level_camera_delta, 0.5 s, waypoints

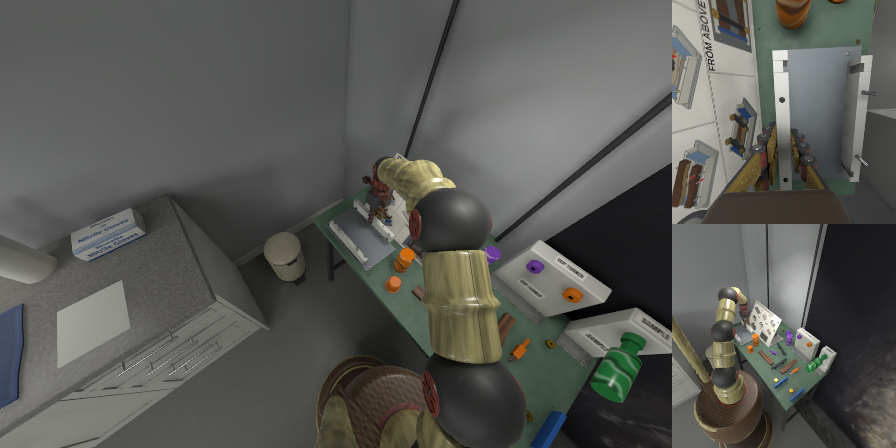R 159 782 543, -1 100 0, -80 0 -60, 17. Base. Camera 873, 0 84 55, 100 0 0

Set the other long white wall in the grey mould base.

R500505500500500500483 B500500500
